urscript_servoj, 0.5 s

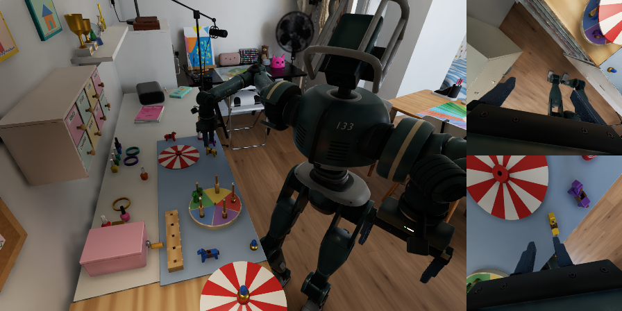R joints 86 129 -94 128 -92 84 -107, 168 -504 109, -1 1 -100, -96 -28 1, 35. L joints -16 120 30 122 -60 84 -138, 344 303 268, 0 0 -100, 0 -100 0, 110. Torso joints 418. Base. Camera 795 296 744, -57 -58 -58, -71 70 -1
servoj([1.5010, 2.2462, -1.6367, 2.2400, -1.6059, 1.4581, -1.8606]) # right
rq_move(174) # right
servoj([-0.2797, 2.0913, 0.5311, 2.1278, -1.0406, 1.4742, -2.4001]) # left
rq_move(0) # left
set_torso([0.418])
set_base([0.000, 0.000, 0.0000])

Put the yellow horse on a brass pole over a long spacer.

servoj([1.5136, 2.2798, -1.8493, 2.1616, -1.7168, 1.2921, -2.0339]) # right
servoj([-0.2813, 2.0898, 0.5295, 2.1298, -1.0437, 1.4716, -2.3992]) # left
set_torso([0.419])
set_base([0.000, 0.000, 0.0001])
